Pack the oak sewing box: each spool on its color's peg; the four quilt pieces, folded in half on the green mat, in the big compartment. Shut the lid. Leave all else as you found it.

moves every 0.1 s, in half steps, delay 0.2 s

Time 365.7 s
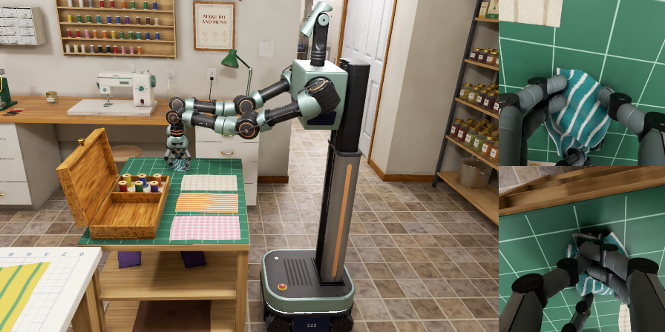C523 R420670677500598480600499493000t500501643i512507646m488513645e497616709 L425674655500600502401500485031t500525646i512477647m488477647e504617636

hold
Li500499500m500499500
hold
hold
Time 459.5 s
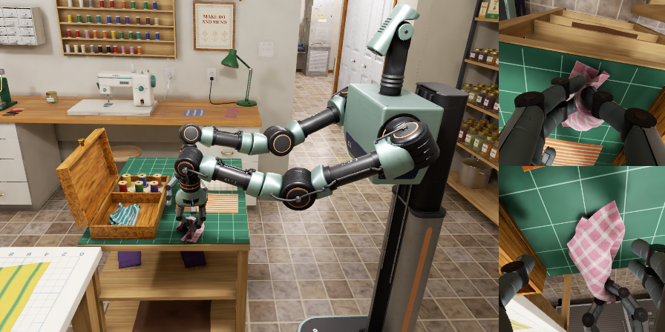C523 R450660543498593463600500493099t500442645i512558647m488557647e529615583 L459664517499598517401502483000t500507646i512496648m488496646e538620499

R513510479482500495500
R513514479482500497500
R511516479484500497500
R512520477488498497500
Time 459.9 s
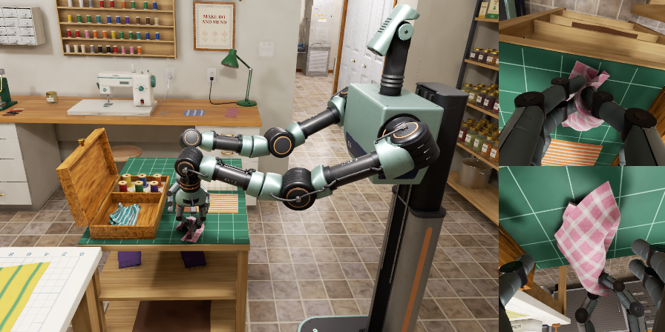C523 R452662538501587451600495493099t500441645i512558647m488558647e530617584 L459664517499598517401502483000t500507646i512496648m488496646e538620499

R509520479490500497500
R509522479492500499500
R507524478492500499500
R507524480492500499500
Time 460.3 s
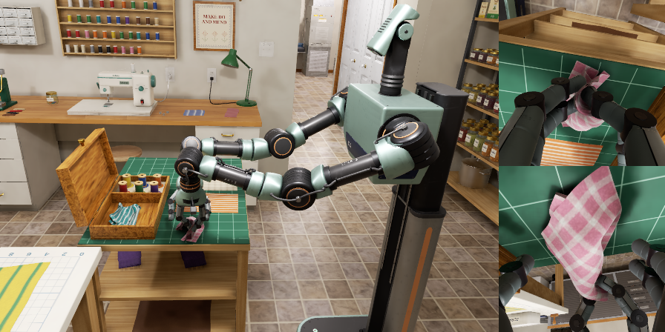C523 R454667533503583444600492494099t500441645i512558647m488558647e530618584 L459664517499598517401502483000t500507646i512496648m488496646e538620499

R507520484492500499500
R507514490
R504506494498500500500
R504500498
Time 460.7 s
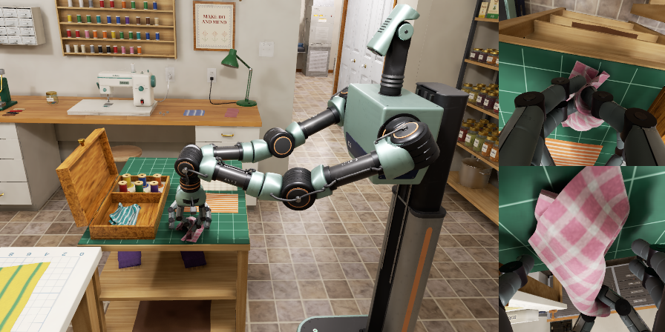C523 R454672529504579439600491495099t500441645i512558647m488558647e530617584 L459664517499598517401502483000t500507646i512496648m488496646e538620499

R506498500
hold
hold
hold
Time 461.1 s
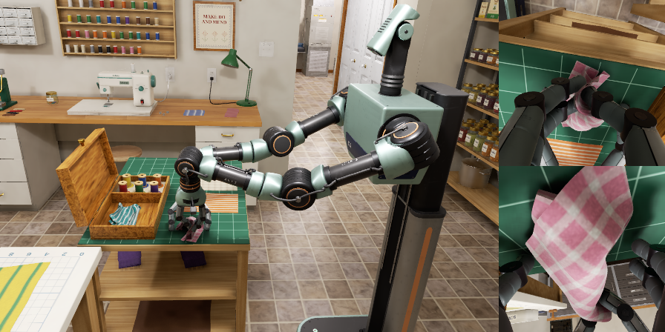C523 R454673528504579439599491495099t500441645i512558647m488558647e529616584 L459664517499598517401502483000t500507646i512496648m488496646e538620499

hold
hold
R506496500
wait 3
R506496500
R506496496
R509498493
R511498489
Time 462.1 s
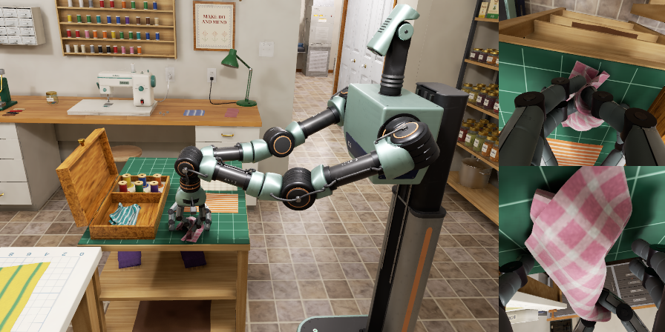C523 R454673528504579439599491495099t500441645i512558647m488558647e530616584 L459664517499598517401502483000t500507646i512496648m488496646e538620499

R513496487
R515496485
R517496487498500500500
R518498493
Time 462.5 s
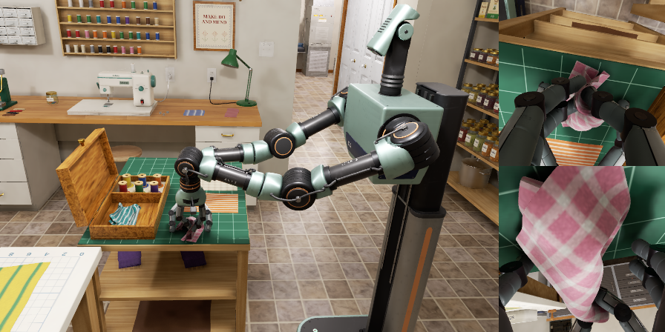C523 R455673526504579439599491495099t500441645i512558647m488558647e530617582 L459664517499598517401502483000t500507646i512496648m488496646e538620499

R520498497
R522498501
R522496503
R524498504
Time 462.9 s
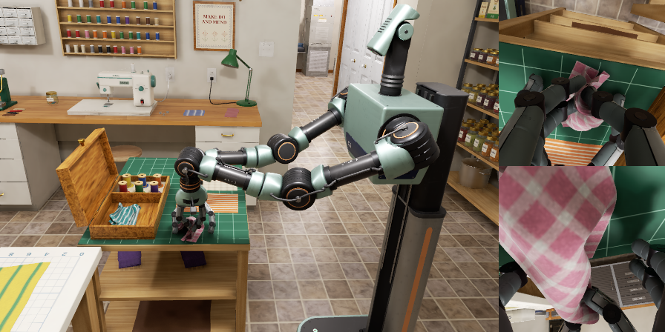C523 R459673524504579439599491495099t500441645i512558647m488558647e534622581 L459664517499598517401502483000t500507646i512496648m488496646e538620499

R522498501
R520498501
R514496501
R510498501
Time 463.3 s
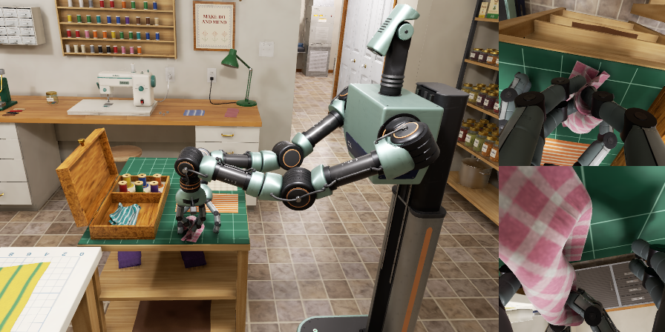C523 R463673525504579438599491495099t500441645i512558647m488558647e538628580 L459664517499598517401502483000t500507646i512496648m488496646e538620499

hold
hold
hold
hold
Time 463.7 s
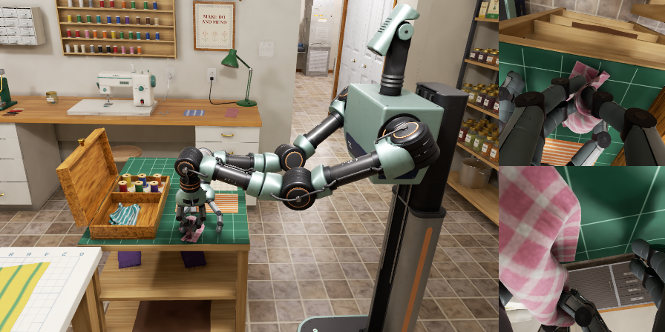C523 R464673525504579438599491495099t500441645i512558647m488558647e540630580 L459664517499598517401502483000t500507646i512496648m488496646e538620499

hold
R500498502
hold
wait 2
R502498500502500500500t500512500i500491500m500492500
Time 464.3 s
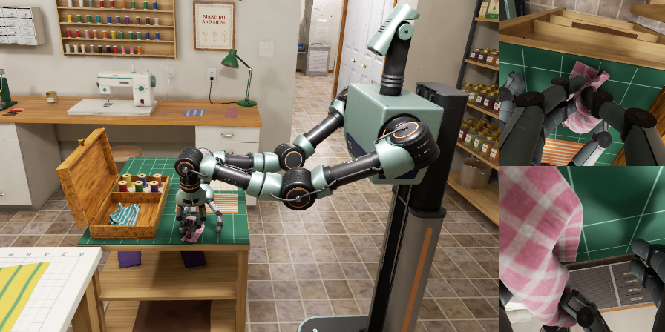C523 R464673525504579438599491495099t500441645i512558647m488558647e540630580 L459664517499598517401502483000t500507646i512496648m488496646e538620499

R500498502t500516500i500488500m500488500
R498496502504500500500t500513500i500488500m500488500
R496496504504500500500t500505500i500488500m500488500
R498496506506500498500t500501500i500488500m500488500
R497496508508500499500t500502500i500488500m500488500
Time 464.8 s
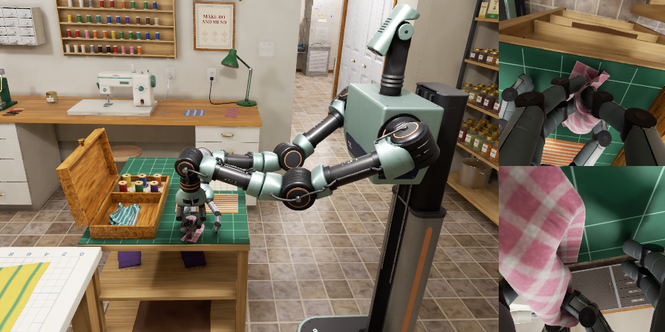C523 R463673525504580440599491495076t500455645i512548646m488548647e539629580 L459664517499598517401502483000t500507646i512496648m488496646e538620499

R497494508508500499500t500505500i500495500m500495500
R497496508508500499500t500509500i500495500m500495500
R497496508510500499500t500502500i500498500m500498500
R497494508510500499500t500505499i500494499m500493499
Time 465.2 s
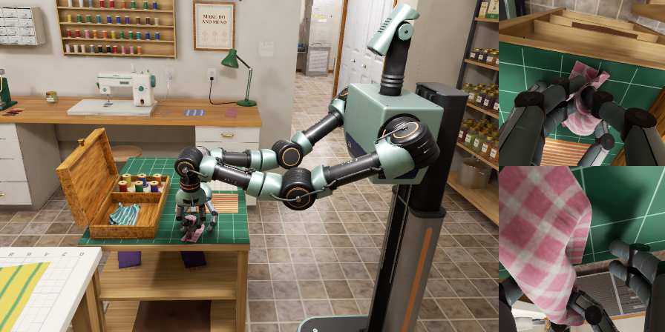C523 R462672526505583444599490494061t500457645i512535647m488535647e537626580 L459664517499598517401502483000t500507646i512496648m488496646e538620499

R499494510510500499500t500505500i500498500m500498500
R497494510510500499500t500506500i500497500m500497500
R497494508510500499500t500502500i500501500m500501500
R497494508508498499500t500501500i500501500m500501500
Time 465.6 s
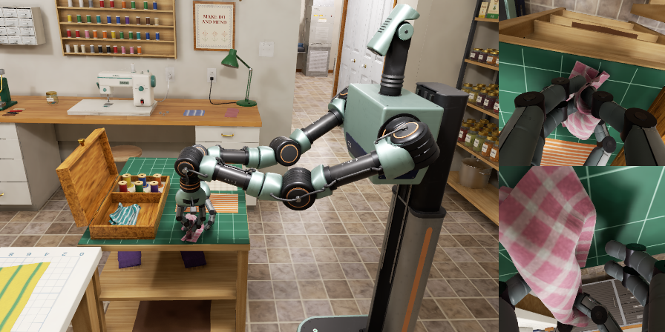C523 R461672528506586450599489493050t500464645i512531646m488531646e535623579 L459664517499598517401502483000t500507646i512496648m488496646e538620499

R497494508508498501500
R497492508508500501500
R500492506506500498500
R500494506506500498500
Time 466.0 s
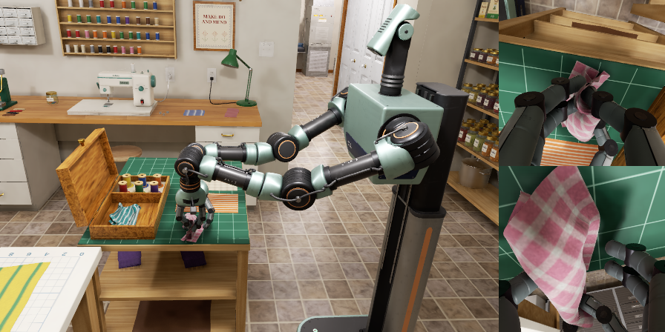C523 R460671530507589456599489494048t500467645i512532646m488531646e533619579 L459664517499598517401502483000t500507646i512496648m488496646e538620499

R498492504
R500492502
hold
hold
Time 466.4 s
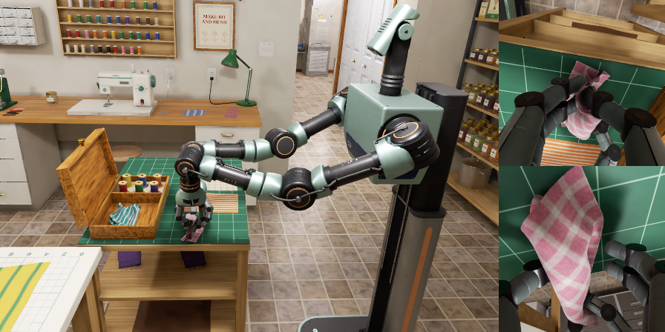C523 R459670531508591459599489493048t500467645i512532646m488532646e531615578 L459664517499598517401502483000t500507646i512496648m488496646e538620499

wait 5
R502498502502500500500t500505500i500495500m500495500
R500496502
R498496504502500502500m500495500
R496496506t500504500i500496500m500495500
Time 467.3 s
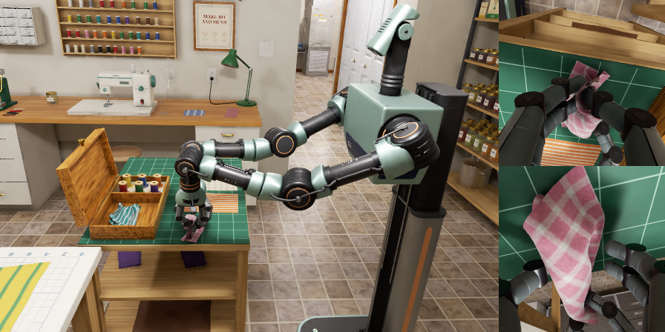C523 R458670531508591460599489493046t500468645i512531646m488531646e530614578 L459664517499598517401502483000t500507646i512496648m488496646e538620499

R496496506502500502500t500504500i500496500m500495500
R498494506502500502500t500504500i500496500m500495500
R499496508504500502500t500504500i500496500m500495500
R497494508504500502500t500504500i500496500m500495500
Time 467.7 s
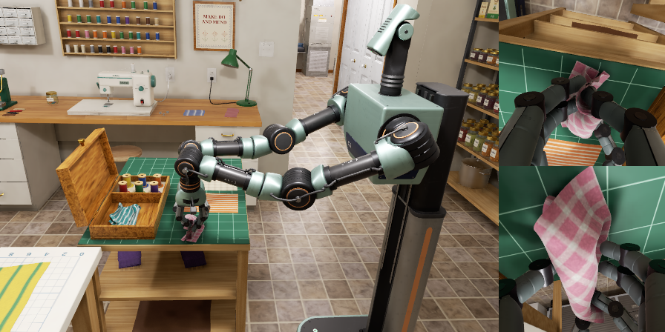C523 R456670532507592461599490493035t500473645i512525646m488524646e529611579 L459664517499598517401502483000t500507646i512496648m488496646e538620499

R497494508504500502500t500504500i500496500m500495500
R497494508504500502500t500504500i500496500m500495500
R497494508504500502500t500504500i500496500m500495500
R497494508t500504500i500496500m500495500
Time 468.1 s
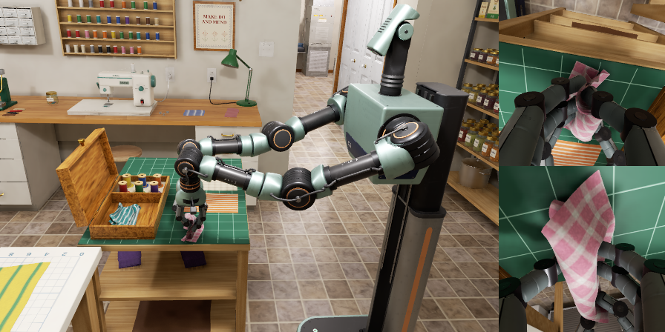C523 R455669533506593463599491493025t500478645i512521646m488519646e528609579 L459664517499598517401502483000t500507646i512496648m488496646e538620499

R500496506502500502500t500504500i500496500m500495500
R500496506502500502500t500504500i500496500m500495500
R502496504t500504500i500496500m500495500
R502494504t500504500i500496500m500495500e488454503
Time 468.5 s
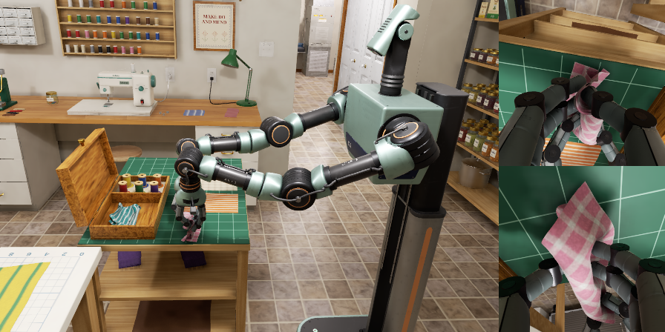C523 R453669534505594465599492493015t500483645i512516646m488513647e526605579 L459664517499598517401502483000t500507646i512496648m488496646e538620499

R504496504t500504500i500496500m500495500e492462501
Rt500504500i500496500m500495500e498484502
R508498503502500500500t500504500i500496500m500495500
Rt500504500i500496500m500494499
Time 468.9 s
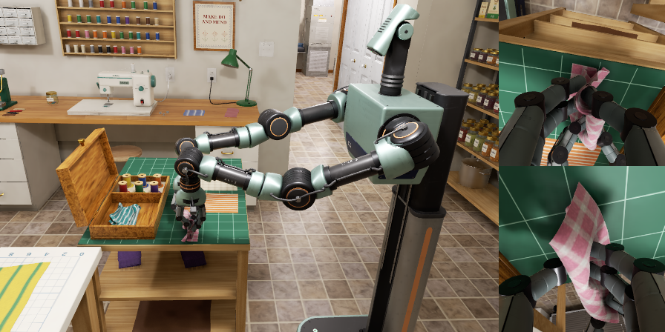C523 R452669535504594466599493492005t500488645i512512646m488508647e524597579 L459664517499598517401502483000t500507646i512496648m488496646e538620499

Rt500505500i500495500m500494499
R508496503t500505500i500495500
Rt500502500i500495500m500495499
Rt500501499i500493499m500497498
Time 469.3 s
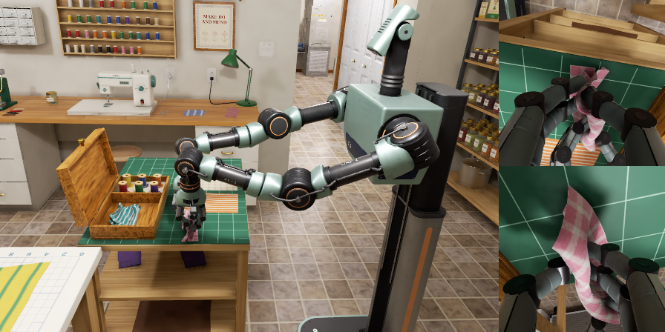C523 R452669535504594466599493492000t500490646i512508647m488505648e524597579 L459664517499598517401502483000t500507646i512496648m488496646e538621499

Rt500504498i500495499m500496498
Rt500509496i500495497m500492496
Rt500514494i500492496m500488495
Rt500517492i500489494m500486493
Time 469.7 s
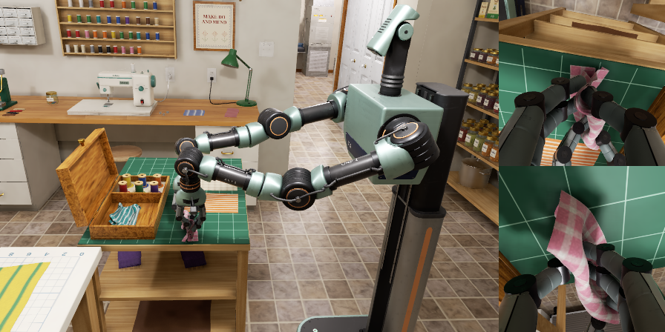C523 R452669535504594467599493492000t500489647i512505648m488505648e524597579 L459664517499598517401502483000t500507646i512496648m488496646e538621499

hold
Rm500486494
Ri500490495
R508496503
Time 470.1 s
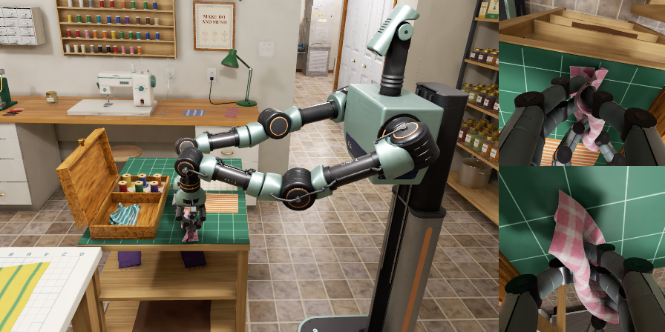C523 R452669535504594467599493492000t500491646i512505647m488505648e524597579 L459664517499598517401502483000t500507646i512496648m488496646e538621499

R508494503e504512500 L504496500
R508492505e506524500 L502492502
R508490507502500502500e506532500 L502490504
R507484509504500502500 L500486506
R509482511504500502500 L499484508
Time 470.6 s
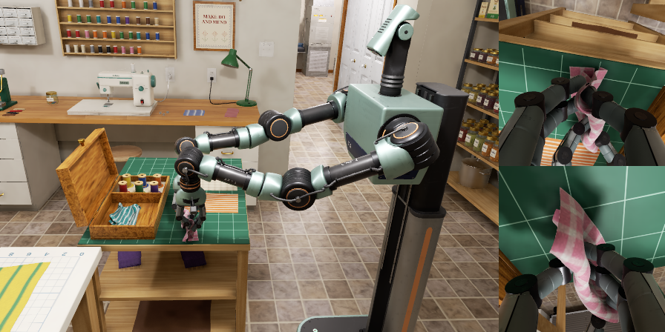C523 R452668535504594467599493493000t500491646i512505647m488504648e525600579 L459663517499598517401502483000t500507646i512496648m488496646e538620499

R509482513504500502500 L499482508498500502500
R509482513504500502500 L499482508
R509480513506500500500 L499482508
R509480513506500500500 L499482508
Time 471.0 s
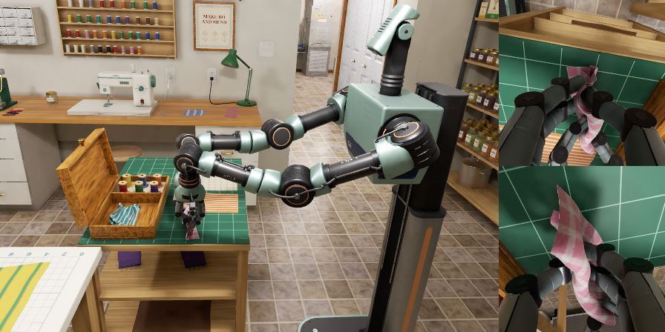C523 R452665537503595469600495492000t500491646i512505647m488504648e527608579 L458661518499599517401502483000t500507646i512496648m488496646e537618500

R509480513506500502500 L499482508
R509482513504500502500 L499482508500500502500
R507482510504500502500 L499482510
R507482510504500500500 L499482510
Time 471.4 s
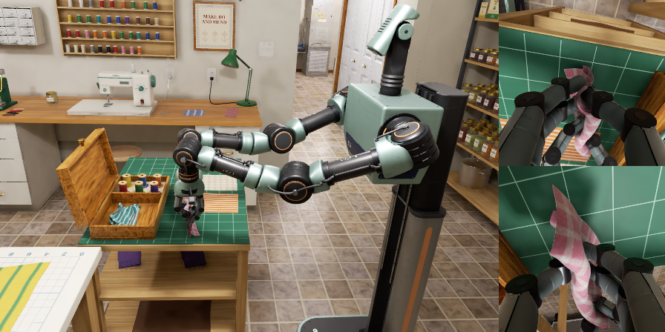C523 R453662539502596473600496492000t500491646i512505647m488504648e529611578 L457657520499599516401501483000t500507646i512496648m488496646e536616501

R507482510504500500500 L499484508498500500500
R505484510504500502500 L500486506
R505488508504500502500 L502488504
R504490504 L502490502
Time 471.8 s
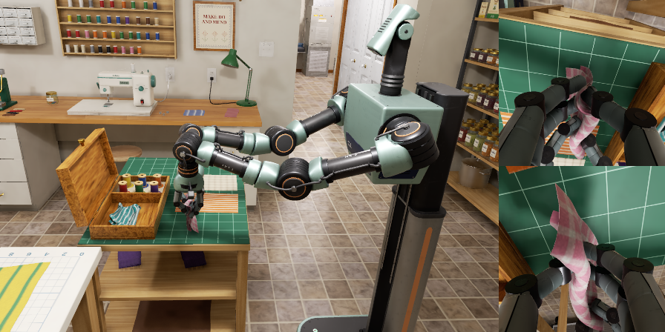C523 R454658542501597475600497492000t500491646i512505647m488504648e530613578 L456654522498599516401501483000t500507646i512496648m488496646e535614502

R504494502502500500500 L502492500500500502500
R504496502
hold
hold
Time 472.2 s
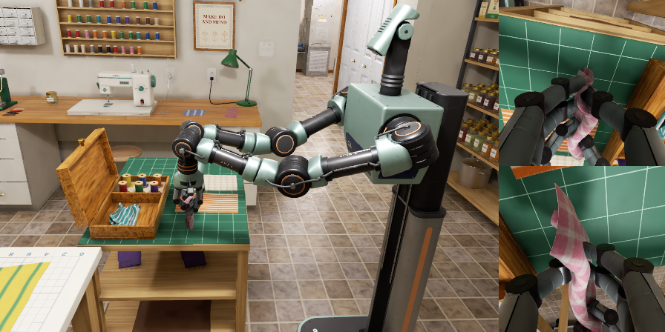C523 R454657543500597477600498492000t500491646i512505647m488504648e530613578 L456652523498599516401500483000t500507646i512496648m488496646e534612503

hold
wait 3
R500498500500500502500 L500498500
R498498500500500504500 L498498500500500504500
R492500499498500506500 L492498499498500506500
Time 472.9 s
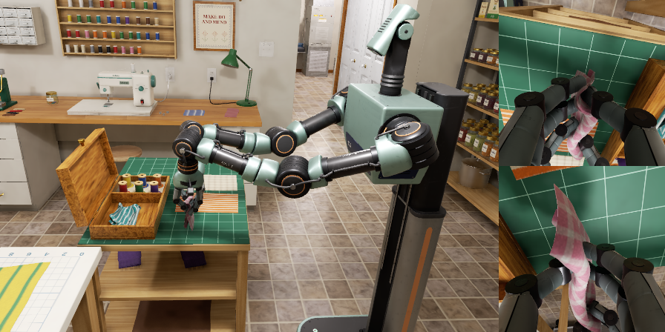C523 R454657543500597478600498492000t500491646i512505647m488504648e530613578 L456652523497599516401500483000t500507646i512496648m488496646e535613503

R486502499497500510500 L488498499497500508500
R480504499497500512500 L482498499495498512500
R478504499497500514500 L480500499495498514500
R478504499497500514500 L478500499495500514500
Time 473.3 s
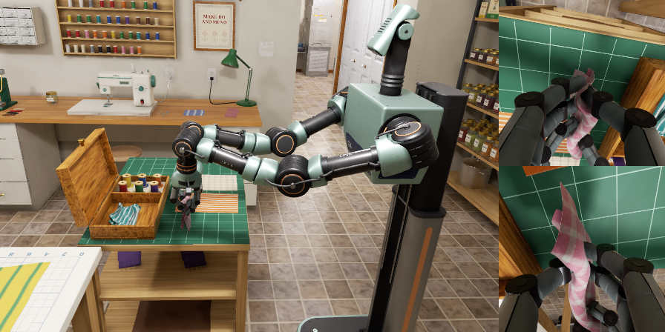C523 R451657543495597476600504492000t500491646i512505647m488504648e530614578 L453653522493599514402495483000t500507646i512496648m488496646e534612503

R478504499497500514500 L478498499497500514500
R478504497497498516500 L478498499497500514500
R478504497495498516500 L478500499495500514500
R480504497495500512500 L482500499495500512500
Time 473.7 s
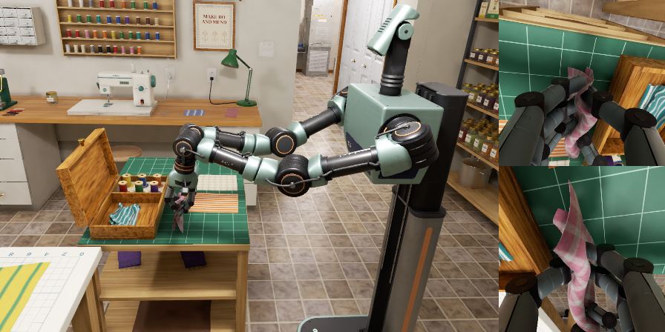C523 R445659542485595474599513492000t500491646i512505647m488504648e530614578 L447653522483598511403485483000t500507646i512496648m488496646e535612504

R484502499497500510500 L484498499497500512500
R490500499499500508500 L490498499497500508500
R494500500500500506500 L494498498498498506500
hold
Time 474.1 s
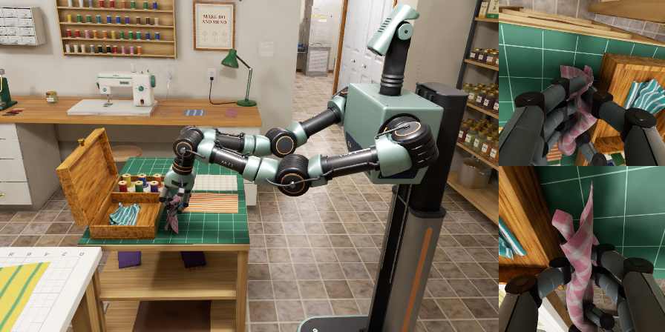C523 R441660541478593472597521492000t500491646i512505647m488504648e531615579 L442653522475596509404477484000t500507646i512496648m488496646e535612504

hold
R504500502 L506500500
R506504502 L508504501500500498500
R508508501498500498500 L510510501500500496500
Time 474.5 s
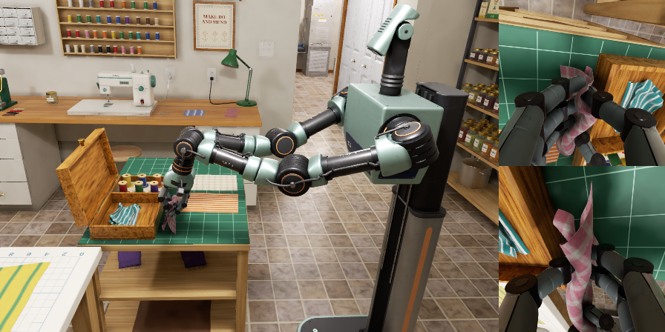C523 R440660541476593471597523492000t500491646i512505647m488504648e531615579 L442653522473596507405475483000t500507646i512496648m488496646e535612504

R510512501498500496500 L512514501500500494500
R510516501498500494500 L516518501500500494500
R512520501499500492500 L518520501500500494500
R514518501501500492500 L520522501500500494500
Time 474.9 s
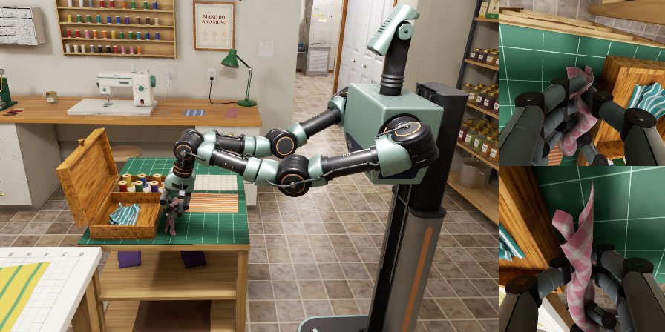C523 R441663541478593471597521492000t500491646i512505647m488504648e531616579 L443656522477597508404478483000t500507646i512496648m488496646e535613504

R516516503500500494500 L520520501501500492500
R516514501500500494500 L520518501501500492500
R518514503500500494500 L522518501501500492500
R518510501500500494500 L524518502501500490500
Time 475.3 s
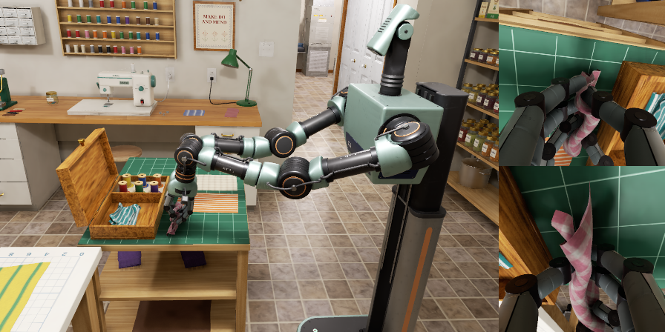C523 R443667541483594470598515492000t500491646i512505647m488504648e530615580 L447661522482598508403483483000t500507646i512496648m488496646e536614504

R520508503501500492500 L524516502503500490500
R522506503503500492500 L524514502503500490500
R522506503502500494500 L526516502501500488500
R522504501502500494500 L528514502501502488500
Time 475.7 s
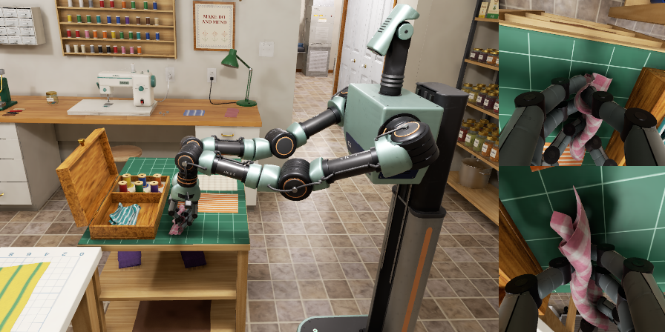C523 R446670542488595471599510492000t500491646i512505647m488504648e531616580 L451665523488599509402490483000t500507646i512496648m488496646e536616504

R522502503500500494500 L528512502503500490500
R522502503500500494500 L528512502503500492500
R522504503500500494500 L528510502
R520502503500500494500 L528510504502500496500
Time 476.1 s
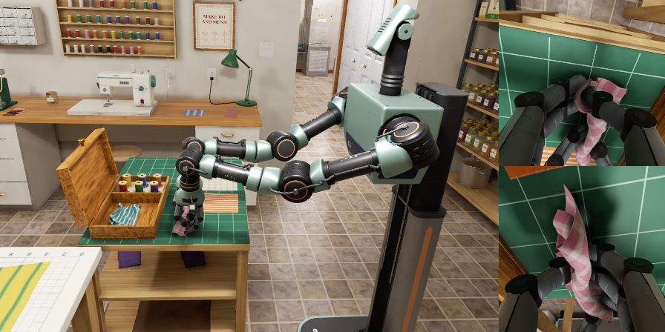C523 R450671542492596472600506492000t500491646i512505647m488504648e532618580 L456669523496599511402498483000t500507646i512496648m488496646e537617504

R518502503500500494500 L524508504502500496500
R514500503 L516504501
R510500501500500498500 L510502501
L506500500
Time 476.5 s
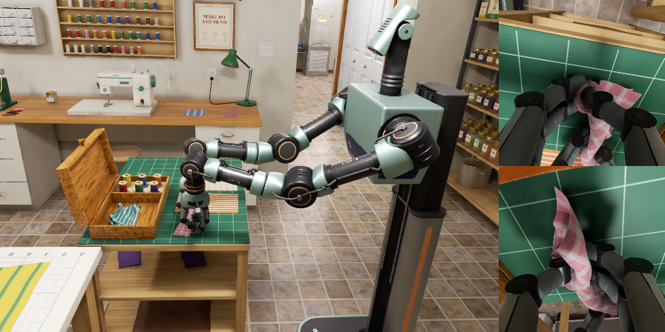C523 R454672543496596472600502492000t500491646i512505647m488504648e533620580 L461671524499599512401501483000t500507646i512496648m488496646e540622505

hold
L504498498
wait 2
Rm500487494
Rt500506496i500499498m500497496
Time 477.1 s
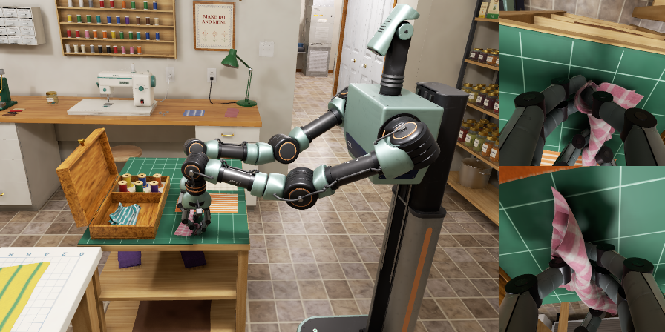C523 R454672543497596472600501492000t500491646i512505647m488504648e534621580 L462671524499599512401501483000t500507646i512496648m488496646e541623505

Rt500488499i500516500m500515499
Rt500477500i500524501m500520499
Rt500474501i500523501m500527500
Rt500484500i500517500m500519500
hold
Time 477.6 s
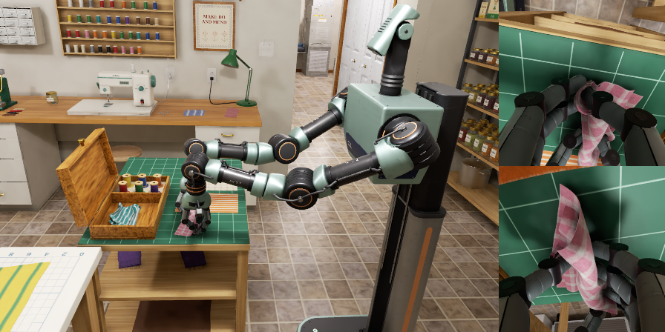C523 R454672543497596472600501492026t500477646i512521647m488518647e534621580 L462672524499599512401501483000t500507646i512496648m488496646e541623505

hold
Rm500501500
hold
hold
hold
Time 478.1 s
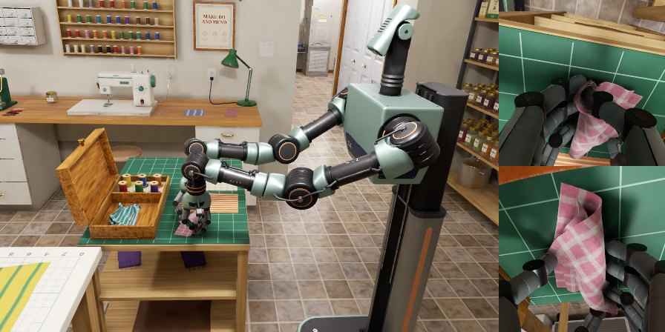C523 R454672543497596472600501492050t500466645i512533647m488533647e534621580 L462672524499599512401501483000t500507646i512496648m488496646e541623505

hold
R504496502
R504494502
R502490504
R502486504
R502482504
R504482504
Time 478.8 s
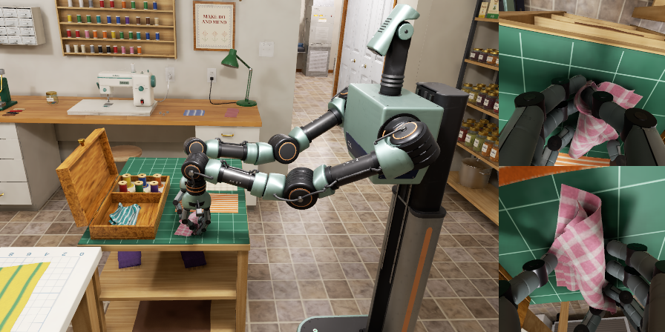C523 R454671543497596472600501492050t500466645i512533647m488533647e534621580 L462671524499599512401501483000t500507646i512496648m488496646e541623505

R504480504
R504480504
R502482504
R502484504
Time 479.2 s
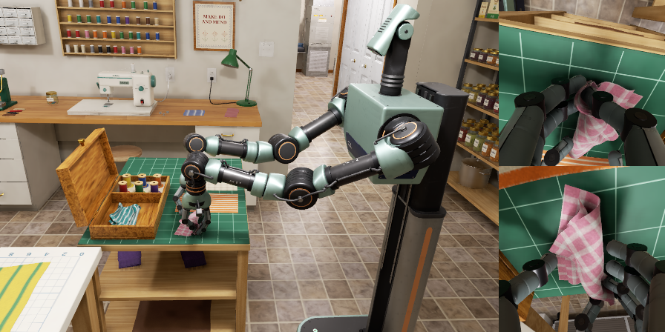C523 R454668544497596472600501492050t500466645i512533647m488533647e533621580 L462671524499599512401501483000t500507646i512496648m488496646e541623505

R502488504
R504492502
hold
hold
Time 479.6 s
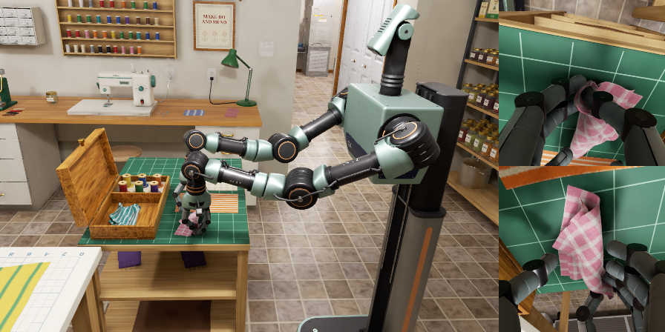C523 R454665545497596472600501492050t500466645i512533647m488533647e533620580 L462671524499599512401501483000t500507646i512496648m488496646e541623505

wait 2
R502498498t500496500i500504500m500504500
R502500496t500487500i500512500m500512500
R502504494500498498500t500484500i500516500m500516500
R501506492t500487500
R499508490500498498500
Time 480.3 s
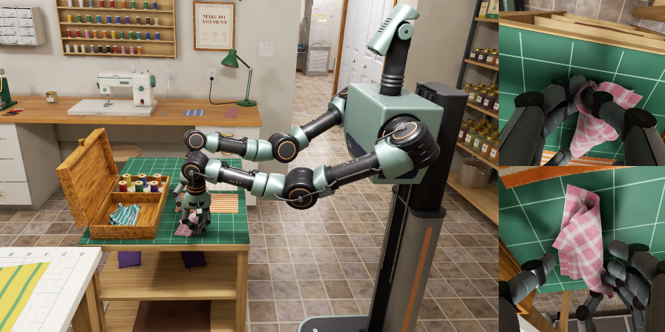C523 R454665544497596472600501492058t500462646i512537647m488537647e533620580 L462671524499599512401501483000t500507646i512496648m488496646e541623505

R501510488500498496500
R503512490
R502514494500498500500
R504516496500498500500
